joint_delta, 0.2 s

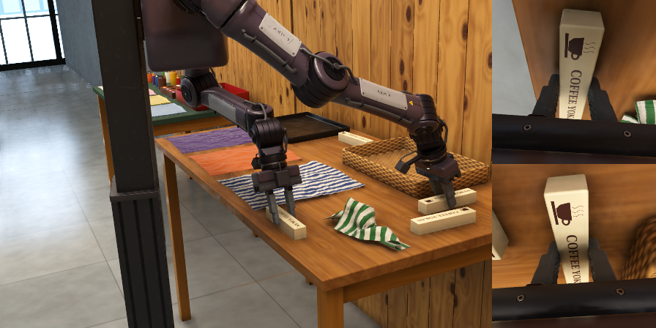R joints 45 7 -46 34 -35 -39 53, 651 -107 23, 33 9 -94, -25 97 0, 32. L joints 1 16 -63 97 -25 -61 12, 237 -102 23, 8 -33 -94, 97 23 0, 32. Torso joints 879. Base. Camera -30 -1403 588, 13 94 -30, 99 -16 -6

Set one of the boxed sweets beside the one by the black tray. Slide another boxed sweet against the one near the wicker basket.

R500500499499502502499498 L523507480497482508539497 B500500500
